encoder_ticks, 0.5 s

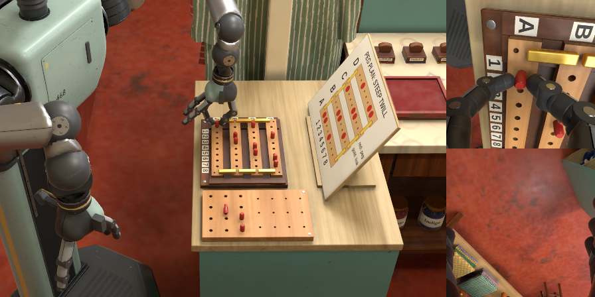R joints 158 59 -144 118 -85 30 45, 421 -382 282, -1 0 -100, 0 100 0, 126, tips 0 -75 145, 23 74 147, 0 74 147, -23 74 147. L joints 108 77 -126 129 -73 -3 -14, 338 355 37, -7 -7 -100, 89 45 -9, 10, tips 0 14 145, 23 -93 137, 0 -13 146, -23 -95 136. Torso joints 774. Base. Camera 1007 -999 1300, -32 67 -67, 90 44 1
3844,2723,411,3396,1084,2388,2562,126,0,-75,145,23,74,147,0,74,147,-23,74,147,3272,2928,615,3517,1222,2011,1892,10,0,14,145,23,-93,137,0,-13,146,-23,-95,136,774,0,0,2048

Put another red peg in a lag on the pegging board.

3845,2722,411,3396,1084,2388,2562,126,0,-75,145,23,74,147,0,74,147,-23,74,147,3266,2927,614,3511,1228,2012,1886,17,0,19,145,23,-93,137,0,-17,146,-23,-94,137,774,0,0,2048
